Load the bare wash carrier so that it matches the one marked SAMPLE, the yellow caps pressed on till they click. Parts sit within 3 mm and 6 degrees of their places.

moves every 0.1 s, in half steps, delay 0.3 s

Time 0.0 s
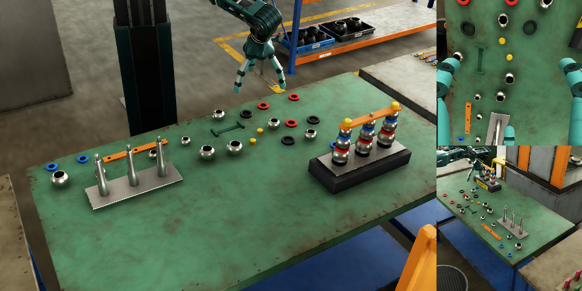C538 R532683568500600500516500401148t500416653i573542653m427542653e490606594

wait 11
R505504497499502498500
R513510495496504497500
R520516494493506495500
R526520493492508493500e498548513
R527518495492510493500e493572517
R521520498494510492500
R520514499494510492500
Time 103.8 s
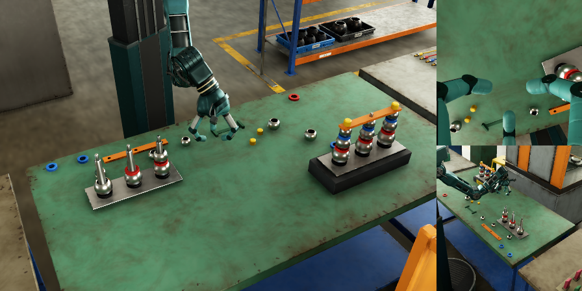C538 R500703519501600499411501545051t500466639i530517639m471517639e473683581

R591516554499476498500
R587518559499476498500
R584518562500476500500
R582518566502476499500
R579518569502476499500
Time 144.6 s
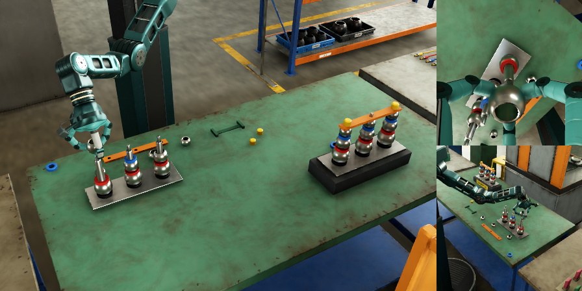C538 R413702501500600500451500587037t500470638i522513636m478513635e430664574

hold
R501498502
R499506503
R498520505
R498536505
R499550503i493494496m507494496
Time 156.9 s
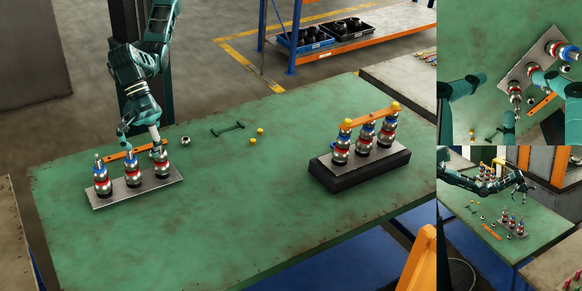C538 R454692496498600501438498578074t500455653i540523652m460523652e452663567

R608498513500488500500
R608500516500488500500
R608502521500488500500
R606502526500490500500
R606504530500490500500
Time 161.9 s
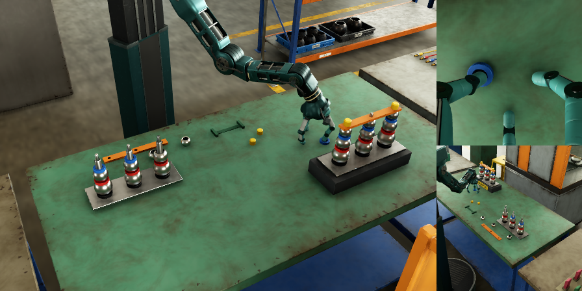C538 R583742573500600500404501529074t500455653i540523652m460523652e510689613

R500500500
hold
R500496500t500503497i498499499m502499499
R500480500t500508491i493496491m507496491
R505464497t500511487i489493485m512493485
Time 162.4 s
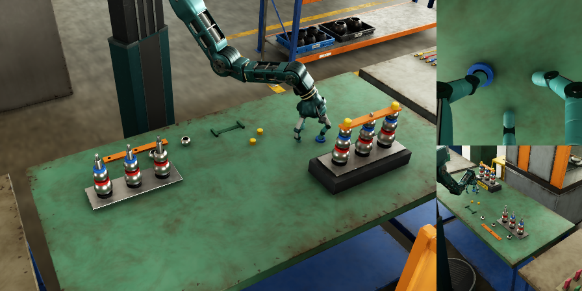C538 R580742575500600500404500529074t500455653i540523652m460523652e508691615

R527460491500496500500t500510488i491495489m509495489
R548466484500490500500t500508497i495497499m505497499
R551480485500490500500t500496504i500500498m500500498
R541494488500492500500t500497501i499499497m501499497
R521500493t500499496
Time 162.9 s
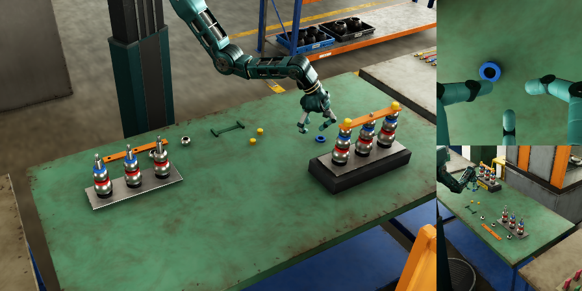C538 R584735574500600500404500527048t500468639i528516639m472516639e510689614

Rt500504495i499500499m500500499
Rt500510493i490494494m510494494
Rt500501498i500500499m500500499
R500504500500502500500t500499500
R504516498500508500500
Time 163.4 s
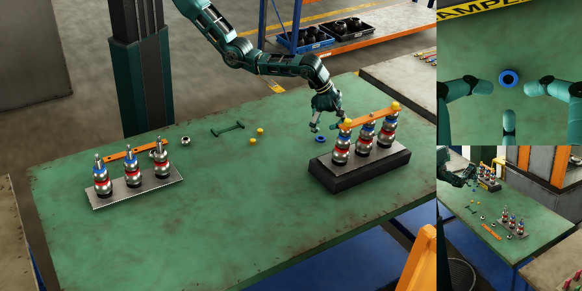C538 R591734572500600500402500522045t500469637i526515637m474515637e518680610

R505532497500512500500
R504546498500510500500
R500554500
R500546500
R500532500t500504500i498499500m502499500
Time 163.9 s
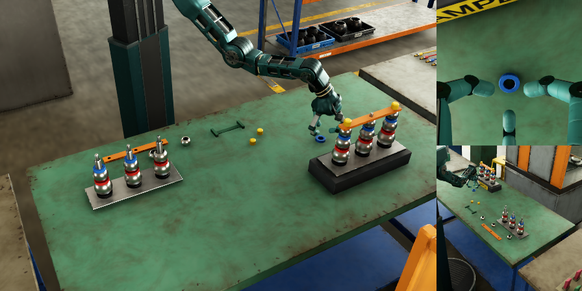C538 R592739572500600500404500528044t500469636i526515636m474515636e518680610

R500518500t500510500i493496500m507496500
R500508500t500513500i490494500m510494500
Rt500510500i490494500m510494500
Rt500498499i497498498m503498498
Rt500504494i489494491m511494491
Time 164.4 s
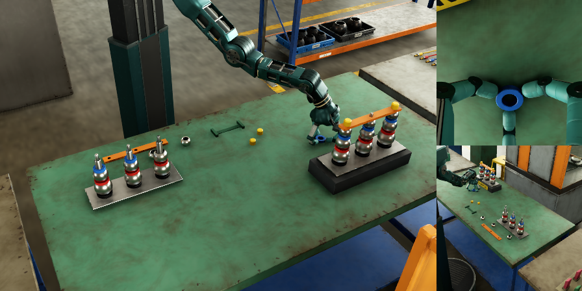C538 R592748572500600500404500529034t500476636i523513636m477513636e519679610

Rt500511490i482490485m518490485
Rt500513490i481489485m519489485
Rt500512492i482490487m518490487
R500496500
R500482500
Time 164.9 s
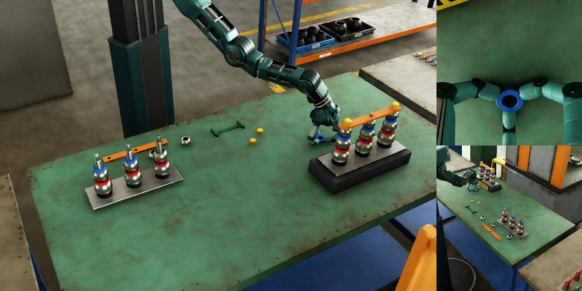C538 R592748572500600500404500529029t500478635i520512635m480512635e519679610

R498466496t500511493
R491446487500504500500
R480432474500506500500
R464428458502510499500
R449432445503512501500
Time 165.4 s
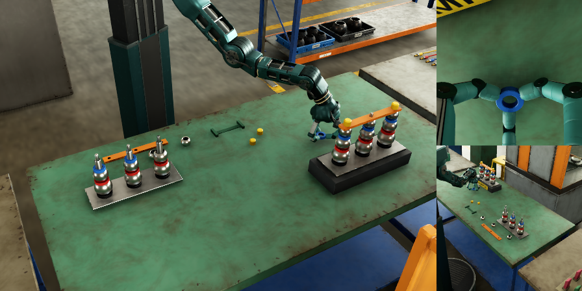C538 R592743571500600500404500529028t500478634i520512634m480512635e518680610

R439440439501514502500
R434448438500516500500
R428454436500518500500
R425458438501518502500
R419462440503516501500
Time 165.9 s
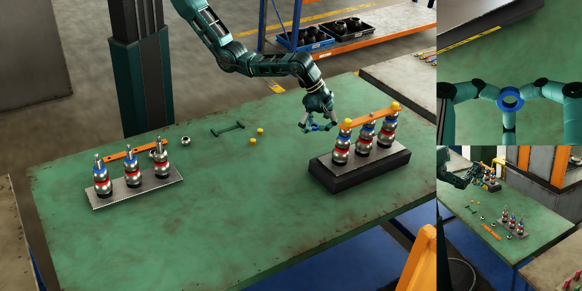C538 R580725558501600500408501539028t500478634i520512634m480512635e513682605

R417466444503516501500
R413470446501518502500
R412470449500518500500
R410472452500516500500
R407474456501516502500
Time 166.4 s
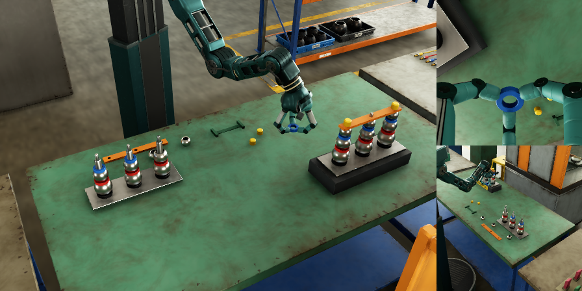C538 R558714541501600501416500554028t500478634i520512634m480512635e504683597

R405476460501518502500
R404478462501518502500
R400480469499518503500
R399482471498518501500
R398484477500518500500
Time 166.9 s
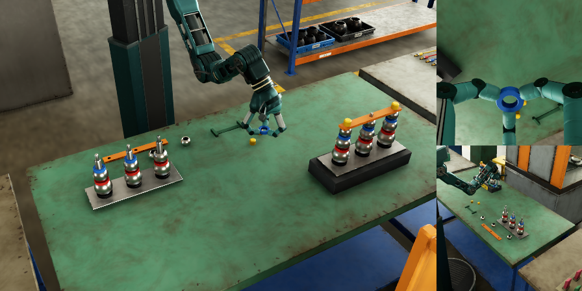C538 R533707529502600501426500567028t500478634i520512634m480512635e493684590

R397484479501518502500
R397486484501518502500
R397488488501518502500
R395490494499518503500
R394490499499518503500
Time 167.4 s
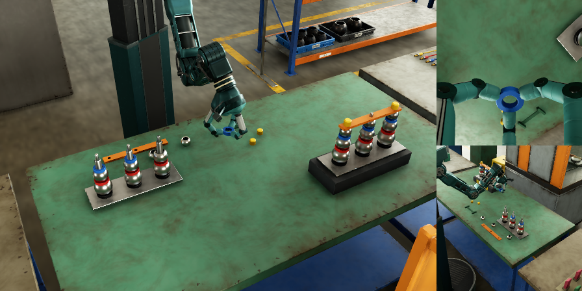C538 R506703521502600501438500578028t500478634i520512634m480512635e480685585

R394492504500518500500t500511494i483489488m518489487
R395496505501518502500
R396500509501518502500
R401504513499516503500
R422512514499514503500
